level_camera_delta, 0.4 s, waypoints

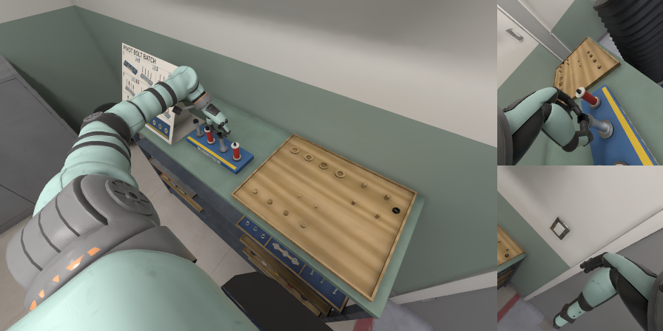R 506 74 -24, 0 100 0, 64 0 76, 81, tips 13 -10 103, 18 89 104, 3 90 105. L -127 486 540, 1 100 0, -90 1 44, 6, tips 15 -26 90, 15 -51 91, 6 -37 53. Base. Head 40 47. Camera 582, -4 77 63, 100 6 0

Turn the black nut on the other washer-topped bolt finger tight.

R500500499 L501500500500532502494t500493498i501507497m500500501 B500500500
